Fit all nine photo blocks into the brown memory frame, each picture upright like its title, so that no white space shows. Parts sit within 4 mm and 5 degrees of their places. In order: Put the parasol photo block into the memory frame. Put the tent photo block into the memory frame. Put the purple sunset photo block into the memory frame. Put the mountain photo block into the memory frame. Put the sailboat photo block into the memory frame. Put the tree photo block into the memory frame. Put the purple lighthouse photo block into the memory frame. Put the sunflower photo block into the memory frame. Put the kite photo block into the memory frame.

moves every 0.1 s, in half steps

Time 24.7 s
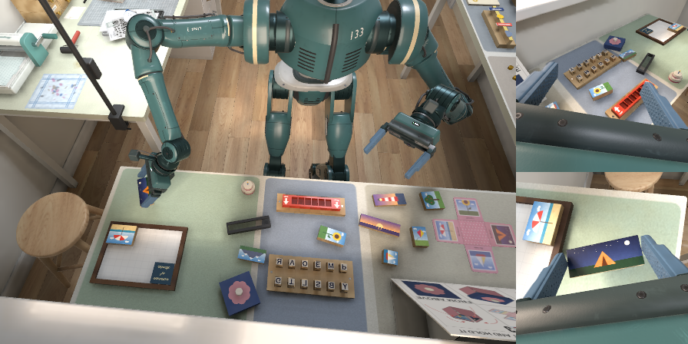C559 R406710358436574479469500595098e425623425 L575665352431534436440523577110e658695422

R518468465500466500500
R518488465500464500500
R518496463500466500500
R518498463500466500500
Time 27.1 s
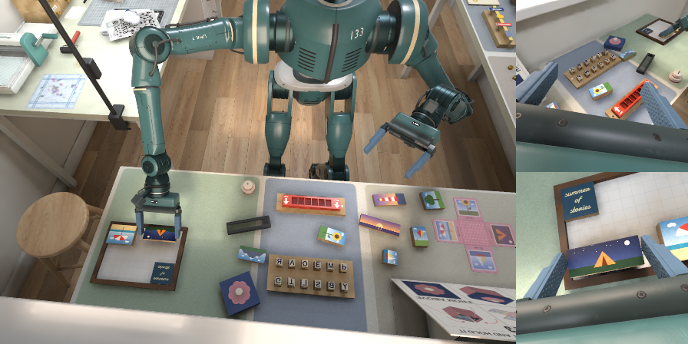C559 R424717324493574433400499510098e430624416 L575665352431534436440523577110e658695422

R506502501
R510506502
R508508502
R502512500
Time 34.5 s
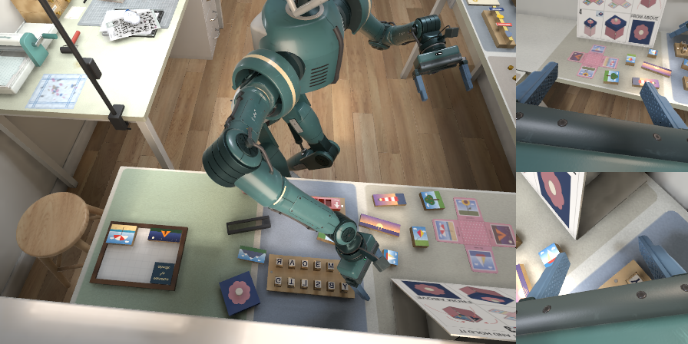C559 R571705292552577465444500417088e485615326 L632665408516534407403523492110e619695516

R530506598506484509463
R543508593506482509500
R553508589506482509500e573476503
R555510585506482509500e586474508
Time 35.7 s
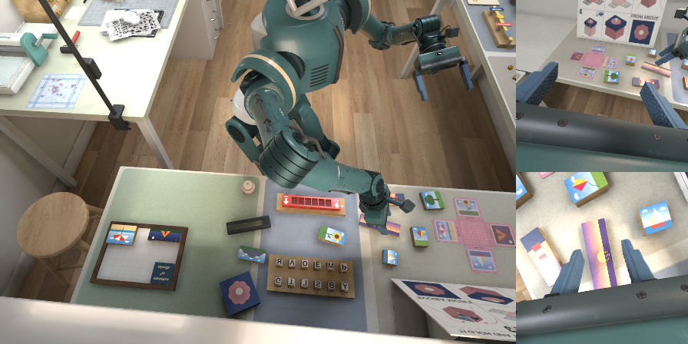C559 R590715331547587484467500405051e511616325 L632665408516534407403523492110e619695516

hold
R500502502
R502516509
R504530517
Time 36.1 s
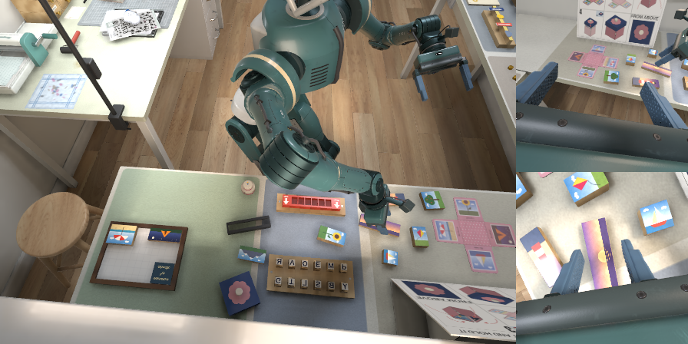C559 R590716332547587484467500406051e511617324 L632665408516534407403523491110e619695516

R503538513
R499536504498500500500
R498526500
R500514498
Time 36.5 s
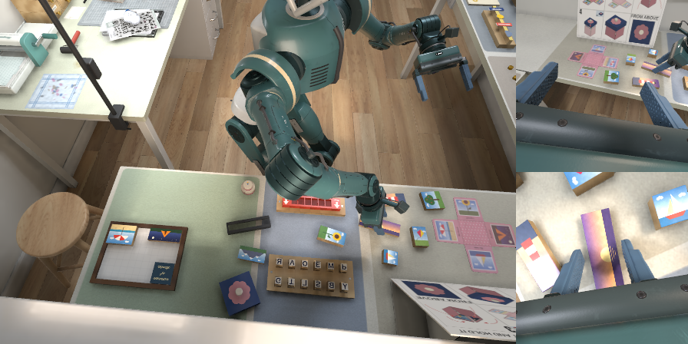C559 R590723334547587483467500406051e513624322 L632665408516534407403523492110e619695516

hold
R500502500
R500500502500500500482
hold
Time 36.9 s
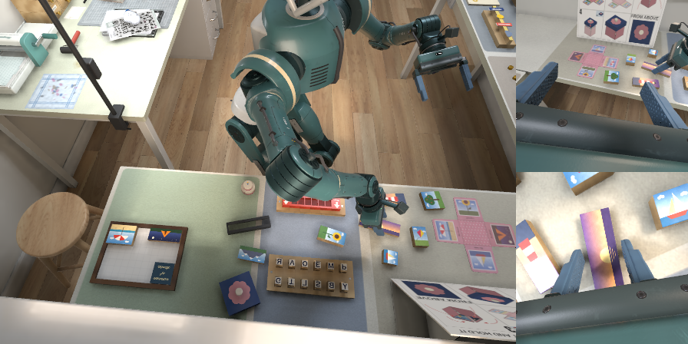C559 R590724334547586483467500406046e514625322 L632665408516534407403523492110e619695516

R500500500
hold
hold
hold
R500500500500500500493
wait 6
R498500500
hold
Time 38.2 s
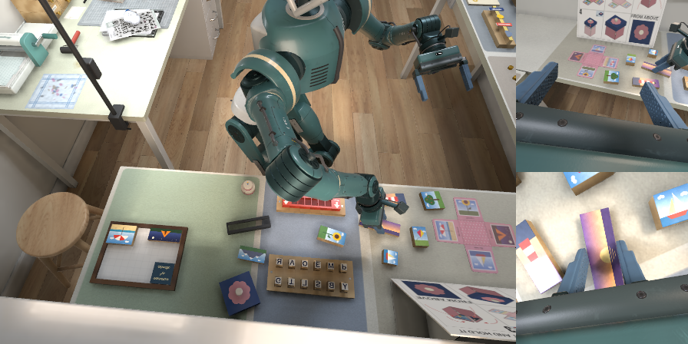C559 R590724334547586483467500406038e513625322 L632665408516534407403523492110e619695516

hold
hold
R498480498
R497458493500504500500e490460510
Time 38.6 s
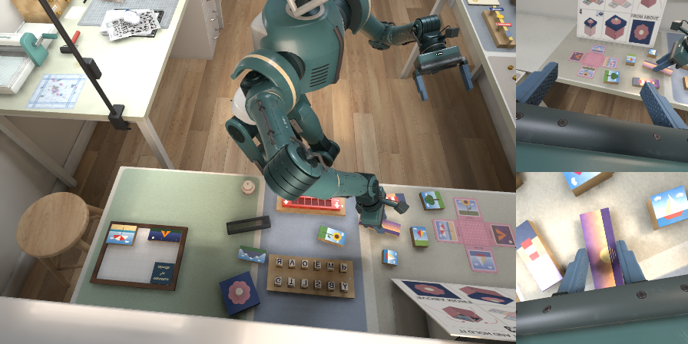C559 R590721333547586483467500406038e513623322 L632665408516534407403523492110e619695516

R487436475500514500500
R475430456500524500500
R464446441502530500500
R457470435502534500500
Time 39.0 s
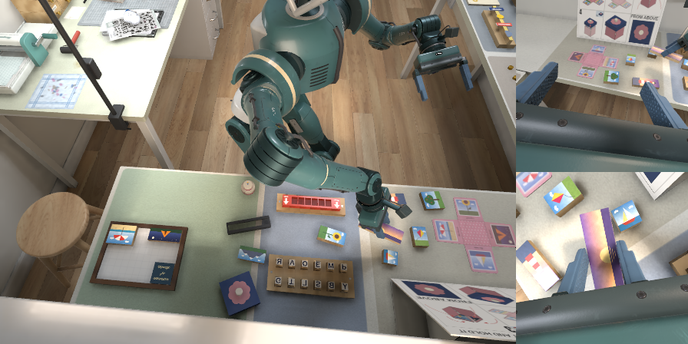C559 R583709324544587475450501413038e504614325 L632665408516534407403523492110e619695516

R453488435500538500500e457498499
R448496438498538502500
R445500443498538502500
R440500444500538500500
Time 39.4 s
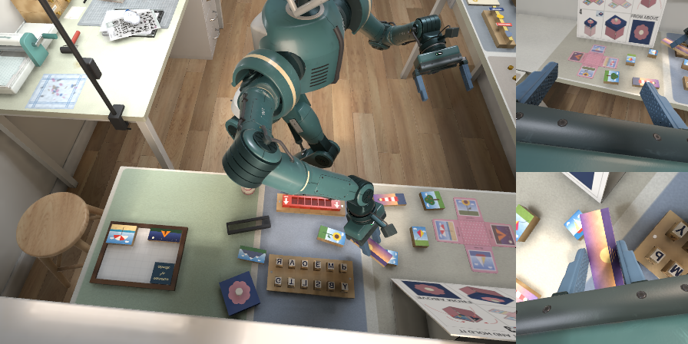C559 R572708311535587464428500431038e494615324 L632665408516534407403523492110e619695516

R438500448500538500500
R435500451500538500500
R432500457500538500500
R429502460500538502500e454514504
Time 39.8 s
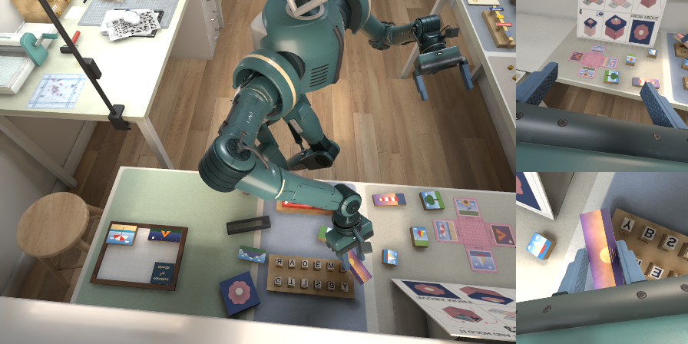C559 R557708300523587456411501454038e483619325 L632665408516534407403523492110e619695516

R424502461500538502500e456516507
R424500463500538502500e447520509
R421500469500538500500e442528512
R418500472500538500500e444528515
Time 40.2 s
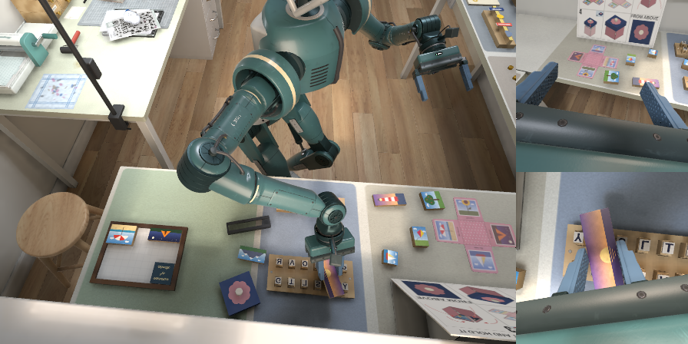C559 R541708293510587451402501481038e471623327 L632665408516534407403523492110e619695516

R418500474498538502500
R417500478500536502500
R414500480500536502500
R410500481500538502500
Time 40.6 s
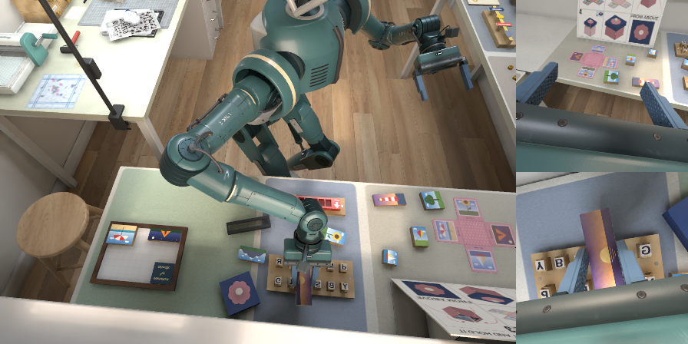C559 R522708288496587450400500508038e461625331 L632665408516534407403523492110e619695516

R407500484500538502500
R407498486500538500500
R406498490500538500500
R404498492500538502500
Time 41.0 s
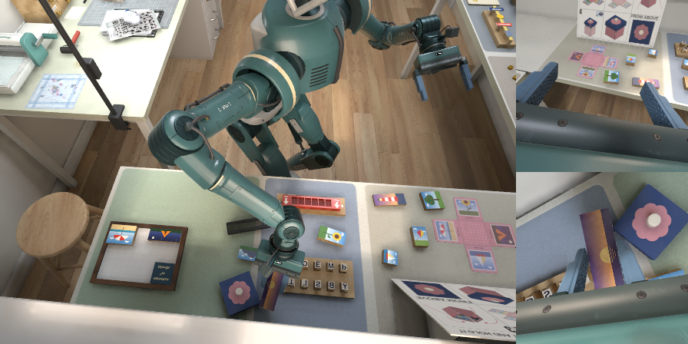C559 R502708286482587454407500536038e459615337 L632665408516534407403523492110e619695516

R403500494500536502500e499462522
R403500496500536502500
R402500499500538500500
R402498501500538500500
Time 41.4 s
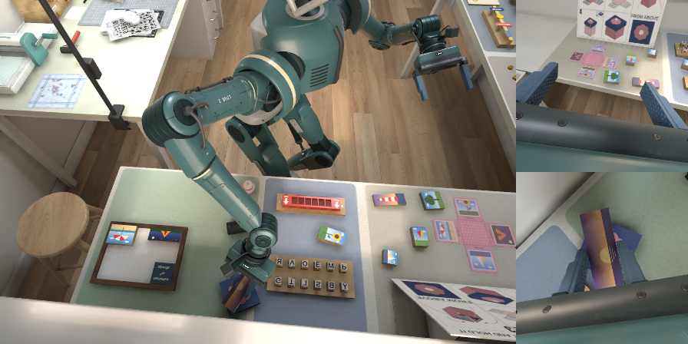C559 R480708285470587460421500561038e458608341 L632665408516534407403523492110e619695516

R399498505500538502500
R399500505502538502500
R398500509502538500500
R400500509500536500500
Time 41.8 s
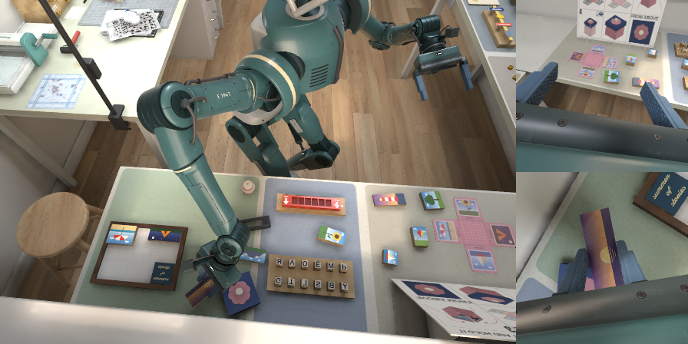C559 R458708287460587471441500581038e457604345 L632665408516534407403523492110e619695516

R399498511500536502500
R397498513500538502500
R399500515500538500500
R398500517500536500500
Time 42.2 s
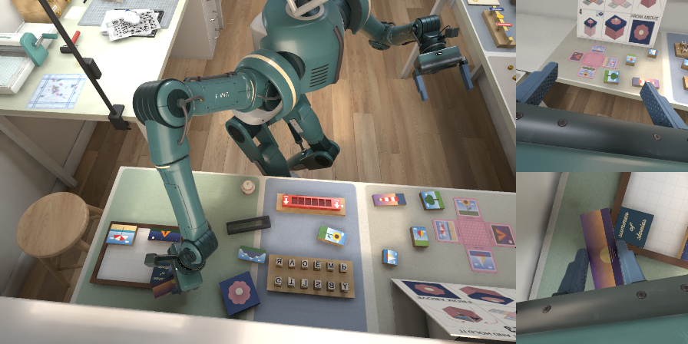C559 R437708290453587483466500594038e455604347 L632665408516534407403523492110e619695516

R398500519502536502500
R399500521502538502500
R399506521500538502500
R403512522500536502500
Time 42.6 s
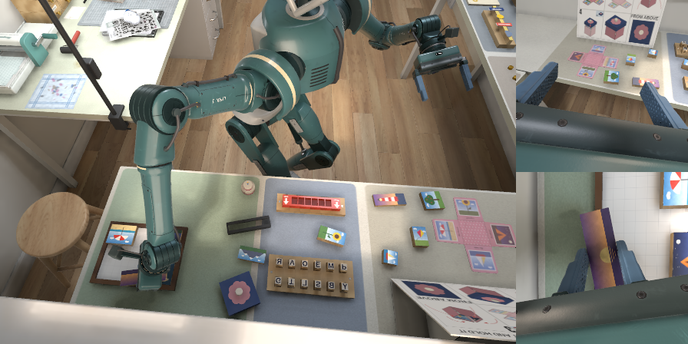C559 R414709295450586497493500600038e452607348 L632665408516534407403523492110e619695516

R416526521500532500500
R433534516500526500500
R459534510500514502500
R483526504500506502500
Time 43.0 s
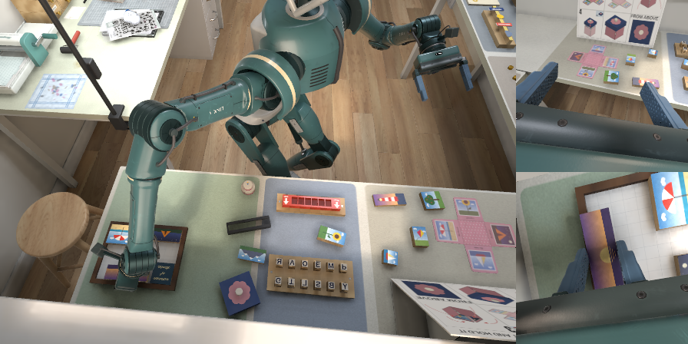C559 R402715298450586505509500600038e449615345 L632665408516534407403523492110e619695516

R496514501
hold
hold
hold
R499508504
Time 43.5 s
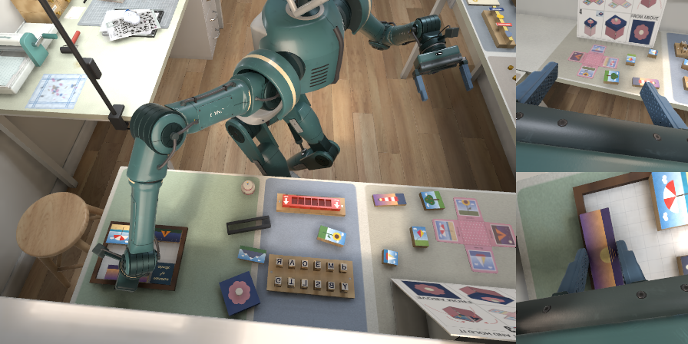C559 R402717298450586505510500600038e449616344 L632665408516534407403523492110e619695516

R498516508498502498500
R501518506
R502516502
R502514498
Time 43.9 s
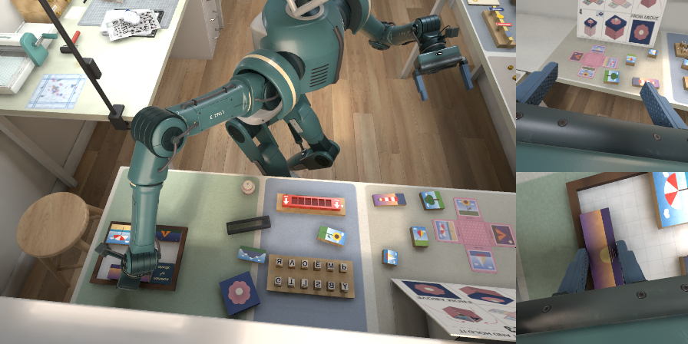C559 R402721299451587505511500599038e449619343 L632665408516534407403523492110e619695516

R503512497
R501508496
hold
hold
hold
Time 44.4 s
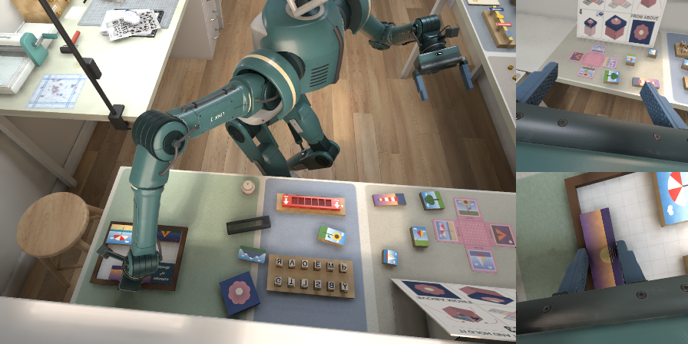C559 R402722299450587505511500599038e449620342 L632665408516534407403523492110e619695516

R500502500500500500510
R500502500500500500508
hold
R500500500
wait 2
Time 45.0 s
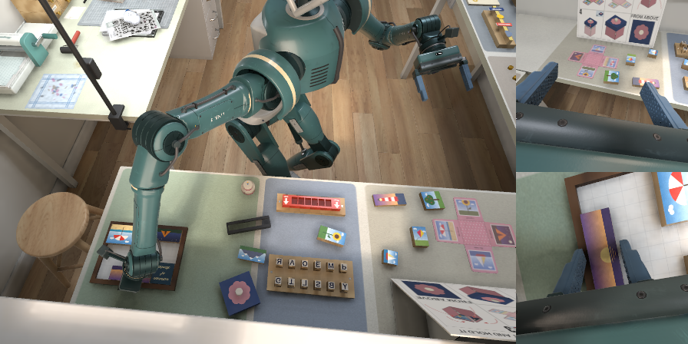C559 R402722298450587505511500599046e449620342 L632665408516534407403523492110e619695516

R504480501
R512458501498500498500
R534442505499500494500e495450532
R561442509500502490504e496446536
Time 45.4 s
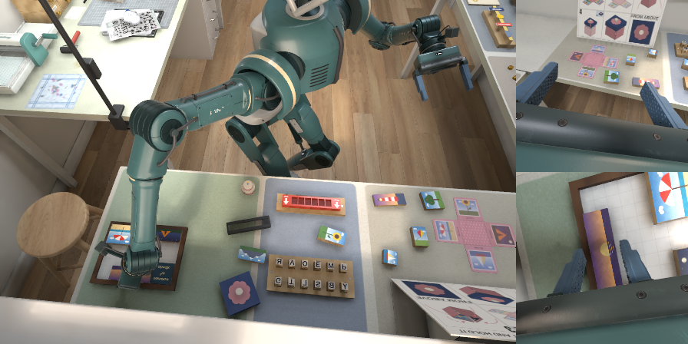C559 R406715299452588505511500599046e449613346 L632665408516534407403523491110e619695516

R585458512499504485500
R601480515498504481500
R609496517498504481500
R611500518498504481500
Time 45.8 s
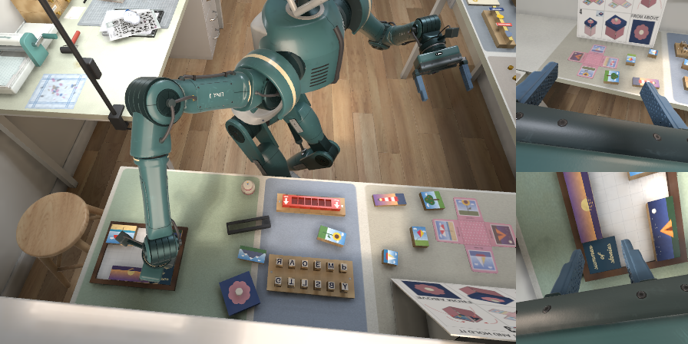C559 R426709302463593504513501599050e450604351 L632665408516534407403523491110e619695516

R611502518498504481500
R609502517498504479500
R609504517498504479500e498496508
R611502516498504481500e497500503
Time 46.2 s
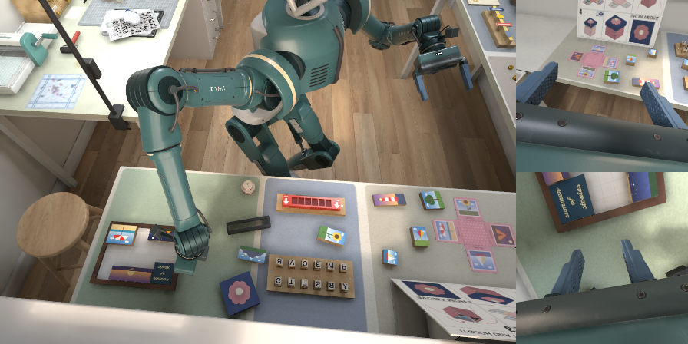C559 R450709305477597503516500599050e451601353 L632665408516534407403523491110e619695516

R611502516498504481500
R611504518498504479500
R609506517498504481500
R605510516498504481500
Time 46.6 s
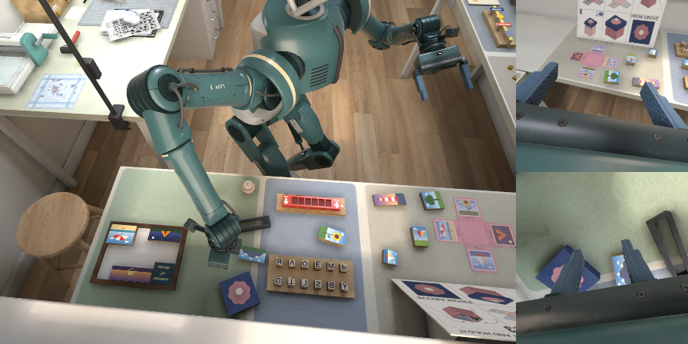C559 R474710309490599502519500598050e452602352 L632665408516534407403523491110e619695516

R593522514497502483500
R573534512497502487500
R543534507498502491500
R520526504
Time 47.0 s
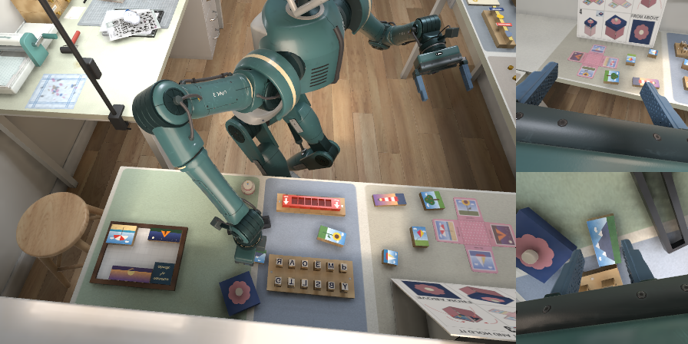C559 R490716311499600500520500598050e454606346 L632665408516534407403523491110e619695516

R506514501500500498500
R500506500
hold
hold
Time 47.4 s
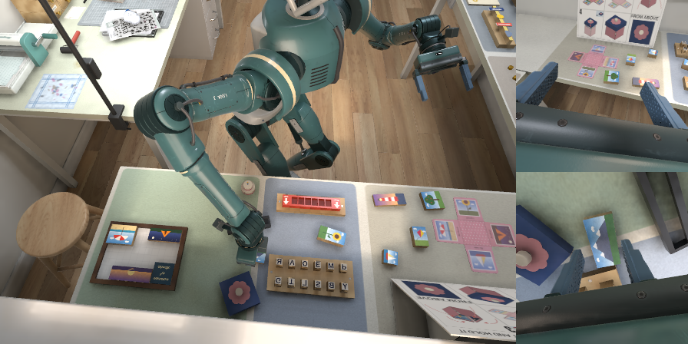C559 R490717311500600500520500598050e454607345 L632665408516534407403523492110e619695516

R502510502
R501520504
R501524504
R500522502498502500500
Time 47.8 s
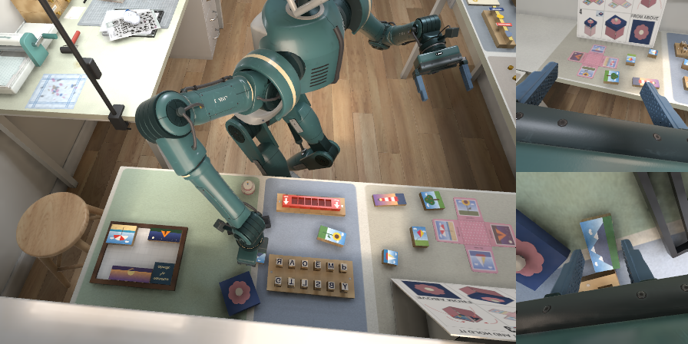C559 R491721312500600500520500598050e455609343 L632665408516534407403523492110e619695516

R500516500
R500508500500500500500
hold
R500502500
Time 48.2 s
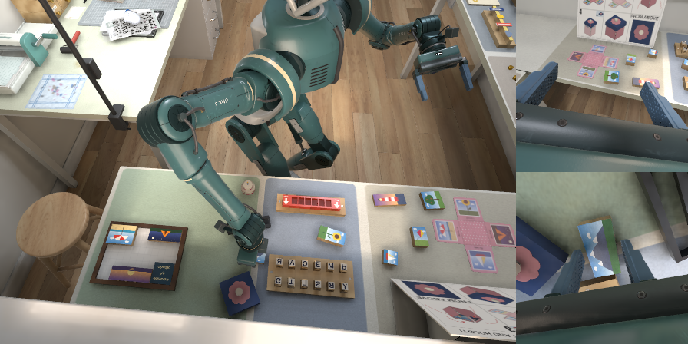C559 R490723312500600500521500598050e455610342 L632665408516534407403523492110e619695516

R500502500500500500482
hold
hold
hold
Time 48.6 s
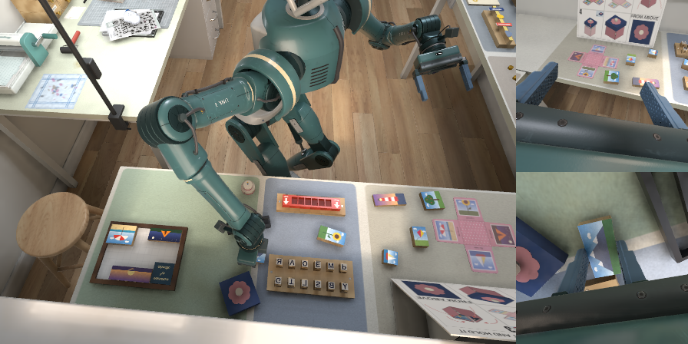C559 R490723312500600500521500598039e455610342 L632665408516534407403523492110e619695516

hold
R500498500500500500492
hold
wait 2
R498482500
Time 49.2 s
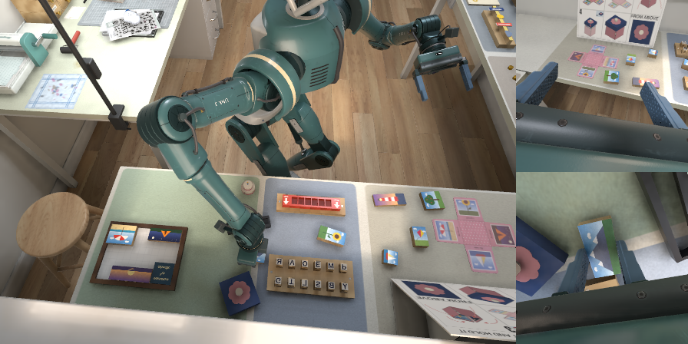C559 R490723312500600500521500598039e455610342 L632665408516534407403523492110e619695516

R492460498
R472440498e481464543
R447434497500498500500e473462558
R425448496500496500500e471470559
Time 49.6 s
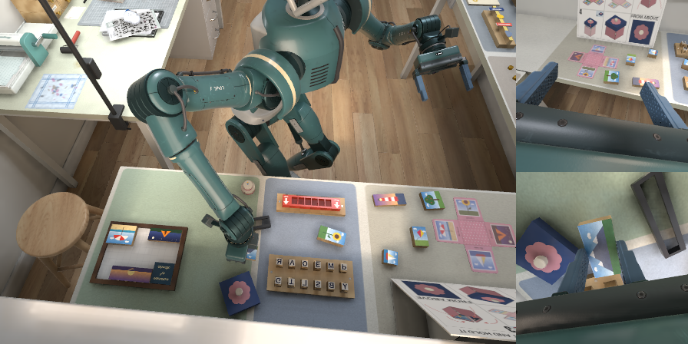C559 R482710311500600499520501598039e452603351 L632665408516534407403523492110e619695516

R409470495502496500500e469486551
R399488493502496500500e468498542
R397498492500496500500e470506535
R397500494500494502500e471510531
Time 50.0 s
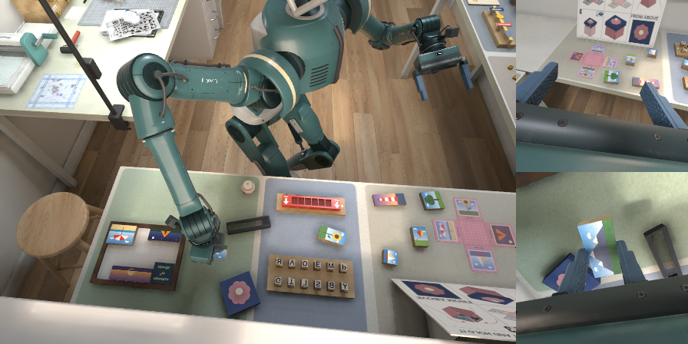C559 R458708310500600500516500599039e443602363 L632665408516534407403523492110e619694516

R397498494e471514529
R397500494502496502500
R395500494502496500500
R397500494500496500500
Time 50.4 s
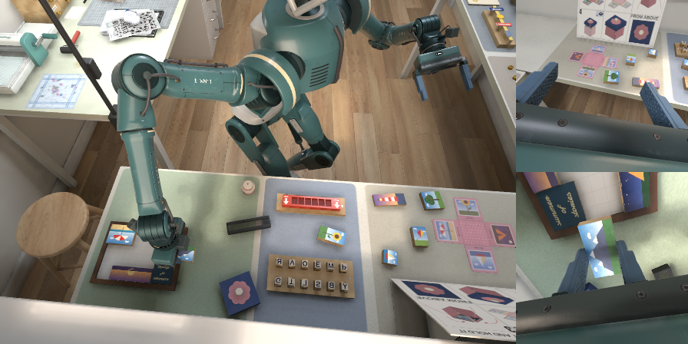C559 R438708309500600501514499599039e439606366 L632665408516534407403523492110e619694516

R397500494500496502500
R397502492500494502500e478534510
R402510491e476544505
R415524494500496500500
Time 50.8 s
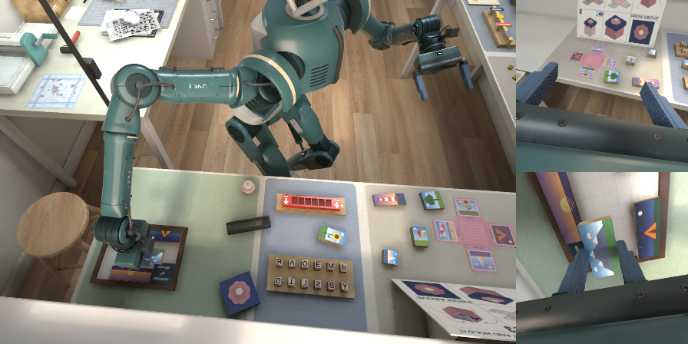C559 R417710308500600500511500599039e434613369 L632665408516534407403523492110e619695516

R433532496
R462532498500498502500
R484526499
R496514499
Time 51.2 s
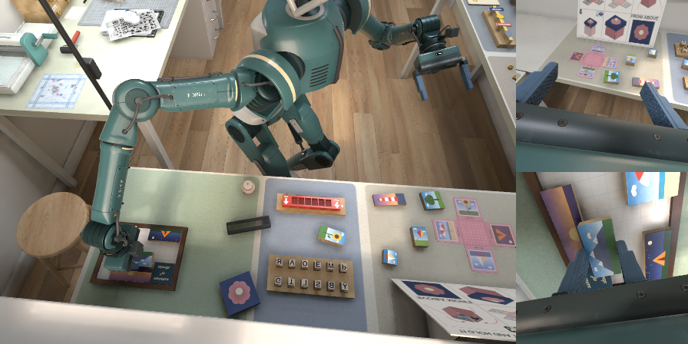C559 R409716308500600500509500600039e432620366 L632665408516534407403523492110e619695516

hold
hold
R500508502
R497516503498502500500
R500518502
